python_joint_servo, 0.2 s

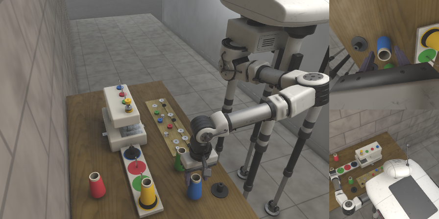R joints -101 103 99 113 82 76 -99, 560 327 95, 1 0 -100, 100 -1 1, 56. Torso joints 581. Base. Camera 846 795 775, -28 -76 -58, -94 34 0
arm.servo_j([-1.769, 1.796, 1.729, 1.974, 1.424, 1.329, -1.730])
arm.gripper.move(0.056)
torso.move(0.581)
base.move(0.000, 0.000, 0.000)

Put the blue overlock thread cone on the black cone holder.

arm.gripper.move(0.036)
